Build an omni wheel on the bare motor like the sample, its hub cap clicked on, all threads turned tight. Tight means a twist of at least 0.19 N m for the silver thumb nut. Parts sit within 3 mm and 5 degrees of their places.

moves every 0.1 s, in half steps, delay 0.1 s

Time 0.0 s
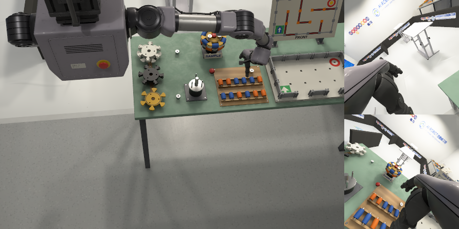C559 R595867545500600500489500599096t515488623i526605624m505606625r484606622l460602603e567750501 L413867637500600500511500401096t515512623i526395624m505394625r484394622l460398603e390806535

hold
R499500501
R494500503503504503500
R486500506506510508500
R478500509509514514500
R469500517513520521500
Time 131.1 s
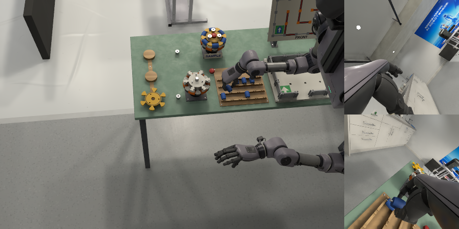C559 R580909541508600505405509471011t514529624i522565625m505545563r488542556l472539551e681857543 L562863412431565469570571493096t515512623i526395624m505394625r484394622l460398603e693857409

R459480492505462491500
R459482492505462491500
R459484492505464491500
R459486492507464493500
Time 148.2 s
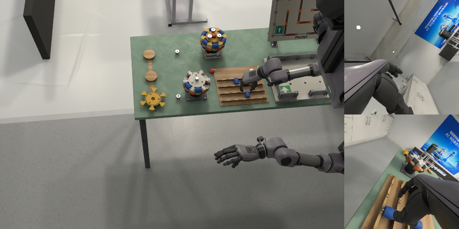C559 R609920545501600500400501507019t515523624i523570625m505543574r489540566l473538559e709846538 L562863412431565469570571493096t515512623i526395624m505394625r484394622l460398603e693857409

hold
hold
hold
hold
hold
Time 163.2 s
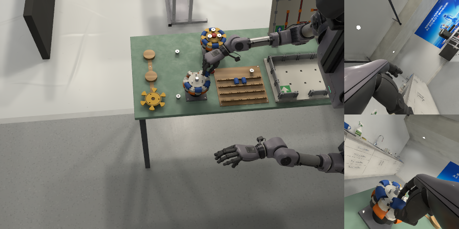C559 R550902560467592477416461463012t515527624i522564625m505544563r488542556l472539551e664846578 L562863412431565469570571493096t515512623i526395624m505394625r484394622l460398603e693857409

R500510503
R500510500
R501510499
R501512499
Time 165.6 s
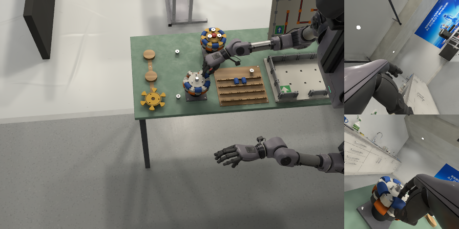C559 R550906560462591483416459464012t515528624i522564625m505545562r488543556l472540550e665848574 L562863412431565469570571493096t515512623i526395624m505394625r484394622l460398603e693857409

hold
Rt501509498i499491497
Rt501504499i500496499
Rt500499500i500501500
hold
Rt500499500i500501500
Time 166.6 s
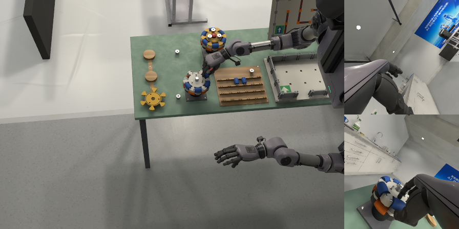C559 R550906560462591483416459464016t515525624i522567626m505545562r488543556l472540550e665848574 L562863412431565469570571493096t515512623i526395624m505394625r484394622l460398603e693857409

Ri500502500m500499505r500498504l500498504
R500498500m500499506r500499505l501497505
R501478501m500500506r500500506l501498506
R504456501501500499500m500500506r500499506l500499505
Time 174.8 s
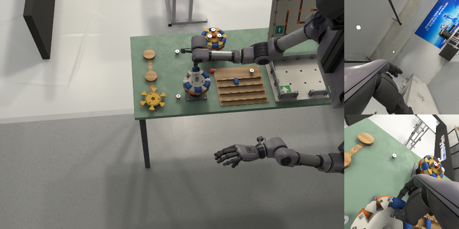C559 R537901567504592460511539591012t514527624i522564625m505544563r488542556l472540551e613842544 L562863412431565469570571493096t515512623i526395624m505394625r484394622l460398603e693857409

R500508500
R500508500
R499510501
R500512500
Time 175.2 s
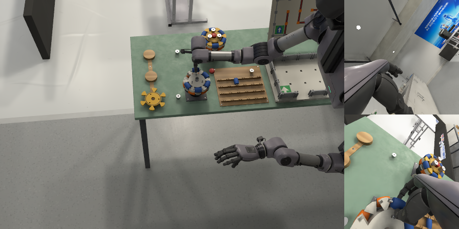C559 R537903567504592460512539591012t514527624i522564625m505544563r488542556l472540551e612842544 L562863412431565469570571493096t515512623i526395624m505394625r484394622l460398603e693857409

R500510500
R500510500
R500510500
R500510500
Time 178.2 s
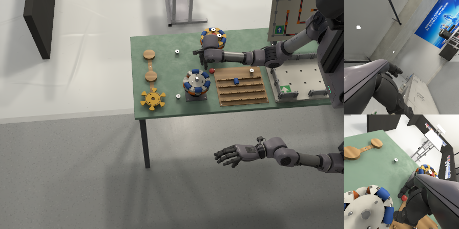C559 R550896567513595471478531593019t514522625i522570626m505544569r489540561l473537557e627851546 L562863412431565469570571493096t515512623i526395624m505394625r484394622l460398603e693857409

R585542497513434509500m500500504l500500502
R583542495512432511500
R581542498509432514500m500500501r500500501
R583542498508432515500
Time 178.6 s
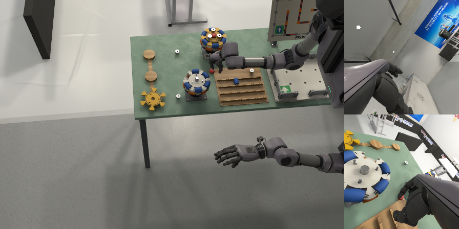C559 R567904567516598488435520574019t515523624i522570626m505544574r489540565l473537559e654857548 L562863412431565469570571493096t515512623i526395624m505394625r484394622l460398603e693857409

R586542498506434517500
R588544500505434518500
R588548500501438517500
R584548501499442516500
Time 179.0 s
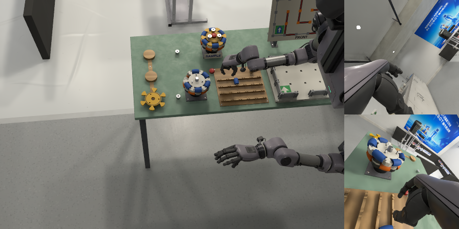C559 R585913567508600499407508536019t515523624i522570626m505543574r489540566l473537559e682854557 L562863412431565469570571493096t515512623i526395624m505394625r484394622l460398603e693857409

R568544500499456513500
R543538501499474507500
R518526501497488503500
R504510501499496501500
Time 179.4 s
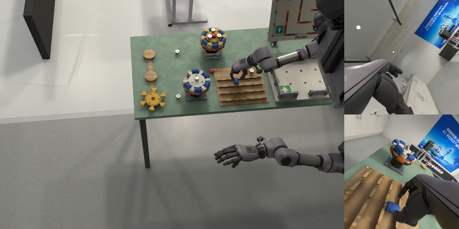C559 R597922567501600500400501509019t515523624i522570626m505543574r489540566l473537559e697846564 L562863412431565469570571493096t515512623i526395624m505394625r484394622l460398603e693857409

R501502501
hold
hold
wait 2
R500516500
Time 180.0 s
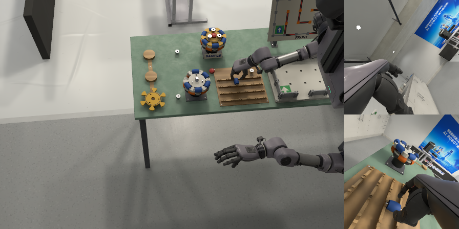C559 R597922567500600500400500508019t515523624i522570626m505543574r489540566l473537559e697845564 L562863412431565469570571493096t515512623i526395624m505394625r484394622l460398603e693857409

R497530500499498501500
R499534499
R499528499
R500518500
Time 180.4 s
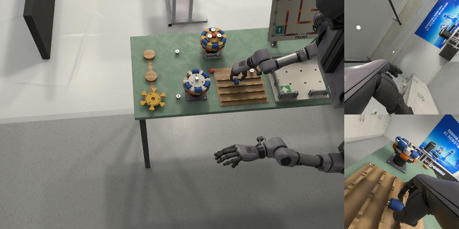C559 R597927567500600499400500507019t515523624i522570626m505543574r489540566l473537559e695847562 L562863412431565469570571493096t515512623i526395624m505394625r484394622l460398603e693857409

hold
hold
Rt500502500i500498500
Rt500505500i500495500
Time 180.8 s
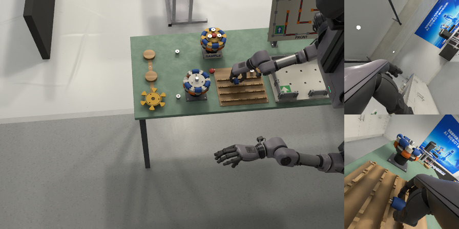C559 R597929567500600499400500507019t515523624i522570626m505543574r489540566l473537559e695848561 L562863412431565469570571493096t515512623i526395624m505394625r484394622l460398603e693857409

hold
Rt500505500i500495500
Rt500502499i500497499
Rt500507498i499492498m500500498r500500498l500500498
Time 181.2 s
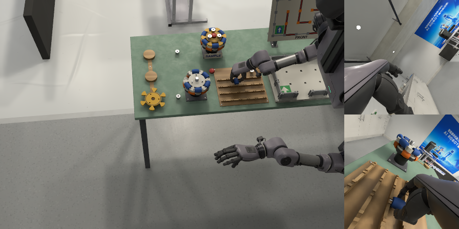C559 R597929567500600499400500507013t515527625i522566626m505543574r489540566l473537559e695848561 L562863412431565469570571493096t515512623i526395624m505394625r484394622l460398603e693857409

Rt501512497i499488496m500500497r500500497
Rm500500497l500500497
Rt502513497i499488496m500500497r500500497
R500498500m500500497r500500497l500500498
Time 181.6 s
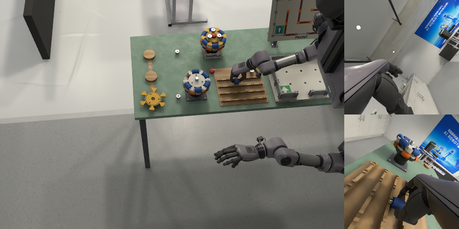C559 R597929567500600499400500507011t514528624i522564625m505544571r489540563l473537557e695848561 L562863412431565469570571493096t515512623i526395624m505394625r484394622l460398603e693857409

R500494500m500500497l500500498
R500476500i499488496m500500497r500500497l500500498
R500454500
R499428501501504496500m500500497r500501497l500501498
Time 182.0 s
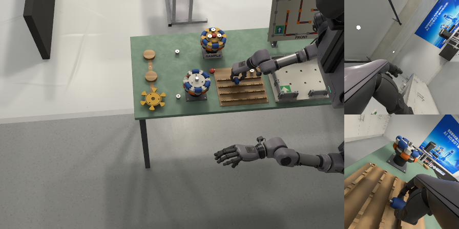C559 R597926567500600499400500507011t514528624i522564625m505544567r489540560l473537554e695847562 L562863412431565469570571493096t515512623i526395624m505394625r484394622l460398603e693857409

R494408500500510492500
R477400498500514489500m500500497r500501498l500501498
R453402495501518487500
R423424492501520484500
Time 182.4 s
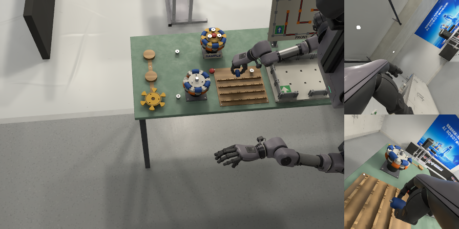C559 R594907567506600500401506515011t514528624i522564625m505544564r488541557l473538552e697843570 L562863412431565469570571493096t515512623i526395624m505394625r484394622l460398603e693857409

R400448487499520483500t503513497m500501499r500501499l500501499
R385470486498520482500
R381484485498522482500
R378492485498522482500
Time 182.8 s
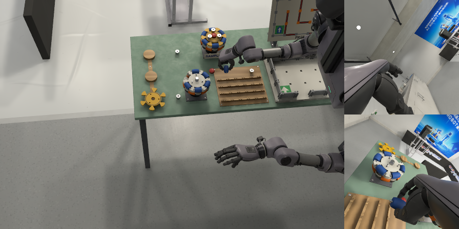C559 R574898565517598497406517529011t514528624i522564625m505545563r488542556l472539551e675852564 L562863412431565469570571493096t515512623i526395624m505394625r484394622l460398603e693857409

R379494483498522482500
R379494486498522482500
R382492486498520485500
R382494486497520486500
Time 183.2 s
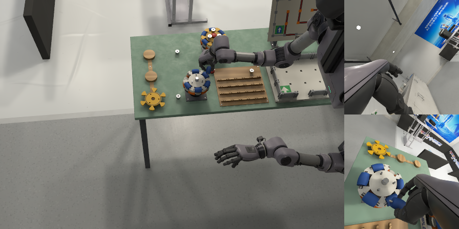C559 R550896562529595491415530543011t514528624i522564625m505545563r488542556l472539551e641855549 L562863412431565469570571493096t515512623i526395624m505394625r484394622l460398603e693857409

R385498486495518487500
R396506488498516490500
R416516490498512493500
R449528493498508496500
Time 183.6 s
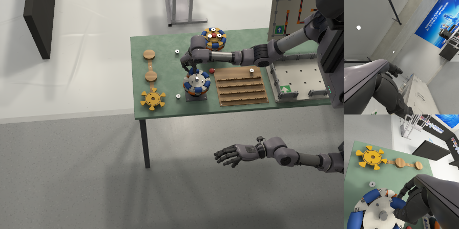C559 R528896559536592484424539552011t514528624i522564625m505545563r488542556l472539551e612842541 L562863412431565469570571493096t515512623i526395624m505394625r484394622l460398603e693857409

R476532497
R494524497
hold
hold
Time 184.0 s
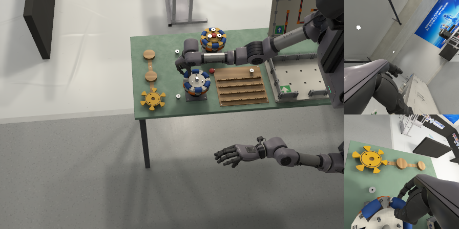C559 R523901558538591482426541554011t514528624i522564625m505545563r488542556l472539551e603834538 L562863412431565469570571493096t515512623i526395624m505394625r484394622l460398603e693857409

hold
hold
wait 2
R500502500
R499506501500502500500
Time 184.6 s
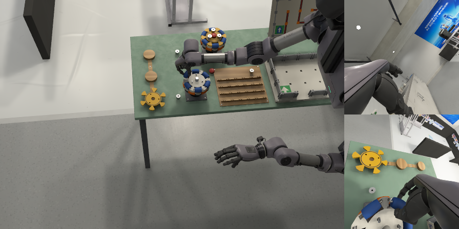C559 R523901558537591483426540554011t514528624i522564625m505545563r488542556l472539551e603835538 L562863412431565469570571493096t515512623i526395624m505394625r484394622l460398603e693857409

R499510501500504500500
R499510501
R501510501
R503510500
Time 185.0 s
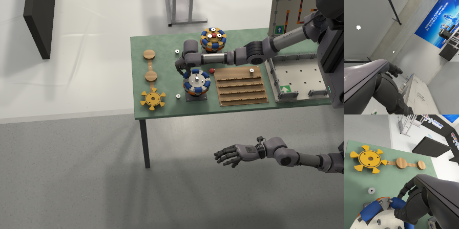C559 R523903558537591482427540555011t514528624i522564625m505545563r488542556l472539551e602834538 L562863412431565469570571493096t515512623i526395624m505394625r484394622l460398603e693857409

R500512500
R500512500
R500510500
R500510500
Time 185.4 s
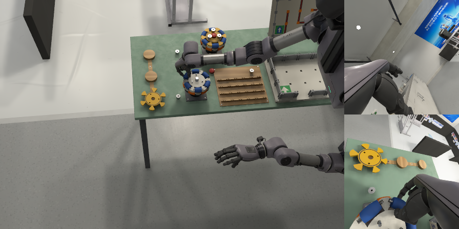C559 R523906558537591482427540555011t515528624i522564625m505545563r488542556l472539551e602833538 L562863412431565469570571493096t515512623i526395624m505394625r484394622l460398603e693857409

R500508500
R500500500t504513497r500501500l500501499
hold
hold
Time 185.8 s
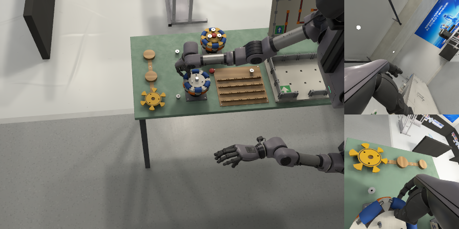C559 R523906558537591482427540555012t515527624i522564625m505545563r488543556l472540551e601833537 L562863412431565469570571493096t515512623i526395624m505394625r484394622l460398603e693857409

hold
hold
hold
Rt502511497i499491498
Rt501504499i500497499
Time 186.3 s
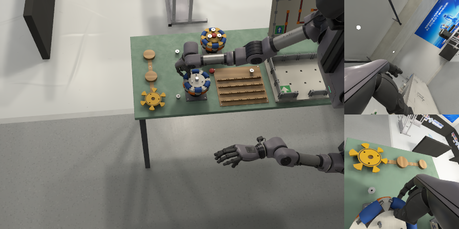C559 R523906558537591482427540555012t515527625i522564625m505545563r488543556l472540550e601833538 L562863412431565469570571493096t515512623i526395624m505394625r484394622l460398603e693857409

Rt500499500i500500499
Ri500500499
Rt500499500i500501500
Rt500499500
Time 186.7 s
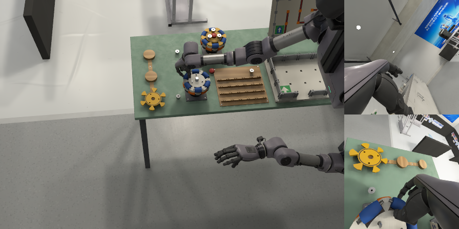C559 R523906558537591482427540555014t515526625i522565625m505545563r488543556l472540550e601833537 L562863412431565469570571493096t515512623i526395624m505394625r484394622l460398603e693857409

Rt500497500i500502500
Rt500496500i500503500
hold
Rm500499505r500498504l500498504
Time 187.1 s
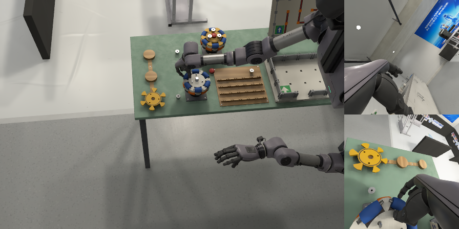C559 R523906558537591482427540555019t515523625i522568625m505545563r488543556l472540550e601833537 L562863412431565469570571493096t515512623i526395624m505394625r484394622l460398603e693857409

R500498500t500500499m500498507r500499505l501497505
R500478500501500501500t500501500m500499509r500499505l501498506
R500456500502500504500t500499500i500502500m500500506r500499505l500499505
R503448500511500521500t500495500i501506500m500501504r500499505l500500504
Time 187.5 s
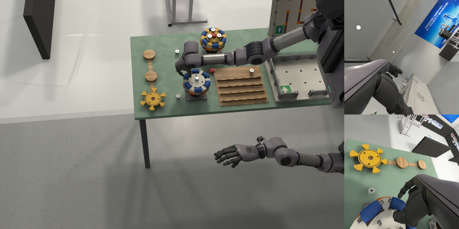C559 R523903558536592482426539555019t515522624i522569625m505543571r488542561l473538556e602834538 L562863412431565469570571493096t515512623i526395624m505394625r484394622l460398603e693857409

R507452498520502537500t500492500i501509500r500499504
R512458492524502547500t500490500i501511500
R510456493523502546500t500489500i501511500m500500501
R504466496517502532500t500488500i501511500
